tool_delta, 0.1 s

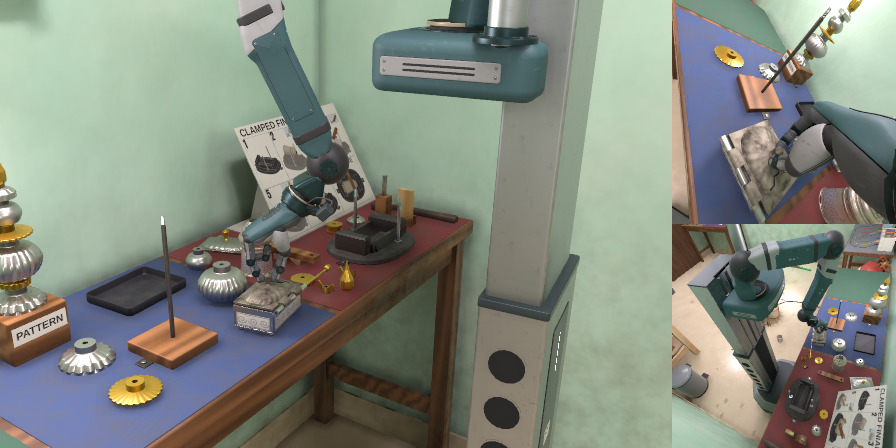R -125 519 1132, 0 100 0, -100 0 -6, 4, tips 15 31 124, 16 57 125, 7 44 68. Base. Camera 611, 0 35 94, 100 -1 0

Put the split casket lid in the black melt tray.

R500500491500500500496t501513496i502487495m500500498 B500500500
